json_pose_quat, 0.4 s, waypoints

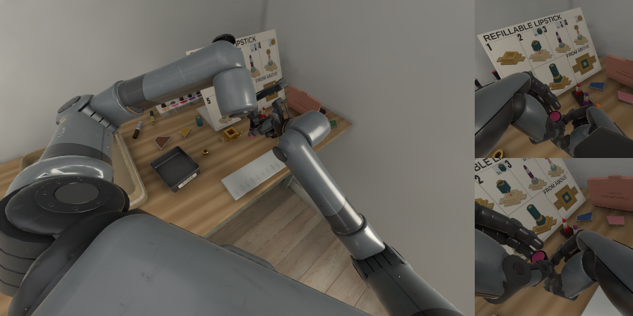R 519 124 95, -10 77 -63, 97 -6 -24, 5, tips 16 31 123, 25 60 125, 6 45 63, -14 43 57. L 517 128 156, 32 -31 -90, -74 -67 -3, 21, tips 17 -28 123, 25 -65 125, 6 -66 124, -13 -40 67. Base. Head 22 54. Camera 118 27 493, 55 22 -81, 37 -93 0
{"right": {"position": [0.519, 0.124, 0.095], "rotation": [0.364, -0.691, -0.580, -0.230], "gripper": 0.005, "thumb": [0.016, 0.031, 0.123], "index": [0.025, 0.060, 0.125], "middle": [0.006, 0.045, 0.063], "ring": [-0.014, 0.043, 0.057]}, "left": {"position": [0.517, 0.128, 0.156], "rotation": [0.077, 0.888, -0.400, 0.214], "gripper": 0.021, "thumb": [0.017, -0.028, 0.123], "index": [0.025, -0.065, 0.125], "middle": [0.006, -0.066, 0.124], "ring": [-0.013, -0.040, 0.067]}, "base": [0.000, 0.000, 0.000], "head": [0.377, 0.943]}

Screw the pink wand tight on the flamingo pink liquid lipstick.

{"right": {"gripper": 0.000, "thumb": [0.020, 0.045, 0.119], "index": [0.024, 0.046, 0.120], "ring": [-0.013, 0.043, 0.056]}, "left": {"position": [0.517, 0.128, 0.147], "rotation": [0.078, 0.887, -0.401, 0.213], "gripper": 0.015, "thumb": [0.017, -0.030, 0.123], "index": [0.025, -0.061, 0.125], "middle": [0.006, -0.063, 0.124]}, "head": [0.378, 0.943]}
